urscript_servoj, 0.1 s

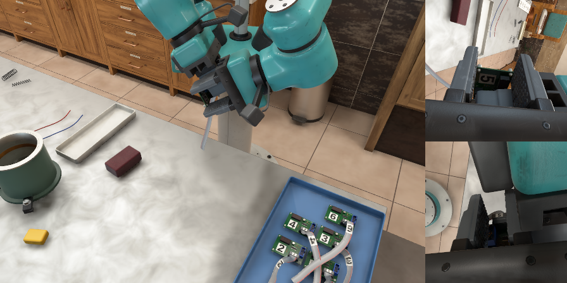R joints -23 39 85 15 45 -80, 664 21 1053, 11 56 -82, 99 -2 12, 22. L joints -11 46 73 48 58 160, 711 0 1051, 6 -87 -48, -13 -49 86, 39. Camera 1184 95 1395, -72 -13 -68, -16 99 -1
servoj([-0.3934, 0.6878, 1.4875, 0.2702, 0.7805, -1.3911]) # right
rq_move(196) # right
servoj([-0.1993, 0.7989, 1.2725, 0.8344, 1.0131, 2.7894]) # left
rq_move(149) # left

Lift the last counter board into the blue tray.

servoj([-0.3933, 0.6652, 1.4887, 0.2616, 0.7996, -1.3724]) # right
rq_move(198) # right
servoj([-0.1995, 0.7984, 1.2743, 0.8335, 1.0150, 2.7876]) # left
rq_move(185) # left
